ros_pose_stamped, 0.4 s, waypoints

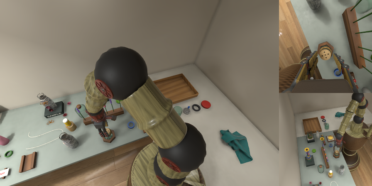R 435 131 127, 0 0 -100, 84 -54 0, 60. Camera 37 148 938, 50 -37 -78, -59 -81 0
pose: {position: {x: 0.4345, y: 0.1306, z: 0.1270}, orientation: {x: -0.877, y: -0.481, z: -0.002, w: 0.001}}
gripper: {position: 0.0602}

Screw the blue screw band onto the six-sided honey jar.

pose: {position: {x: 0.4341, y: 0.1269, z: 0.1345}, orientation: {x: -0.875, y: -0.485, z: -0.001, w: 0.001}}
